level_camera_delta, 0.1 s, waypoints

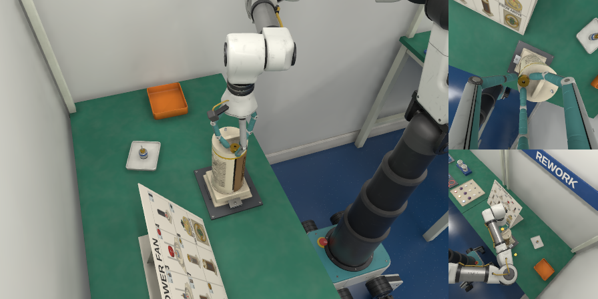R 50 727 600, 0 100 0, -22 0 98, 30, tips 0 -21 199, 19 11 200, -19 11 199. Base. Camera 979, 2 78 63, 100 -3 0

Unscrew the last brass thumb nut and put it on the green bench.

R500500500500497500492t500504500i496498500m504498500 B500500500
